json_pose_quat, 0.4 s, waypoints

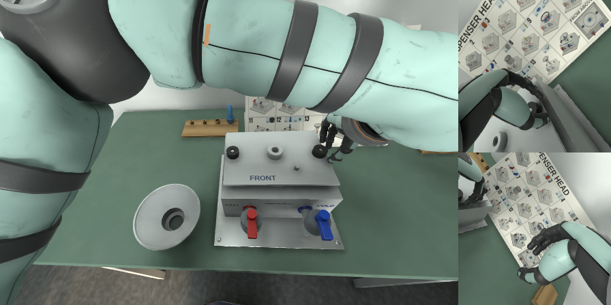R 530 -317 218, 0 1 -100, 91 42 0, 31, tips 13 17 104, 20 61 105, 6 61 105. L 501 -145 133, 0 -1 -100, -99 -14 1, 32, tips 12 -22 104, 20 -57 106, 15 -76 106. Base. Camera 260 1 387, 65 15 -75, 15 -99 -7
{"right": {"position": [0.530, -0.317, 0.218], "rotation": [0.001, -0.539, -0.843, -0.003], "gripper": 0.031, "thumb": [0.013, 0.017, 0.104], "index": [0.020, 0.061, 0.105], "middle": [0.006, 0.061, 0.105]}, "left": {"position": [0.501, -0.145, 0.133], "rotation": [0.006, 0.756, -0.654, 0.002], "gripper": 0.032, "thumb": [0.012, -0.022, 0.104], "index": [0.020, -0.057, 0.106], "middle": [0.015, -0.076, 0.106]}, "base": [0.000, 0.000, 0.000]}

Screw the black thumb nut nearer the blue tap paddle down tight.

{"right": {"position": [0.530, -0.310, 0.221], "rotation": [-0.001, -0.538, -0.843, -0.001], "thumb": [0.013, 0.018, 0.104]}, "left": {"position": [0.504, -0.131, 0.133], "rotation": [0.000, 0.710, -0.705, 0.002], "gripper": 0.025, "thumb": [0.013, -0.026, 0.104], "index": [0.020, -0.047, 0.105], "middle": [0.006, -0.080, 0.105]}, "base": [0.000, 0.000, 0.002]}
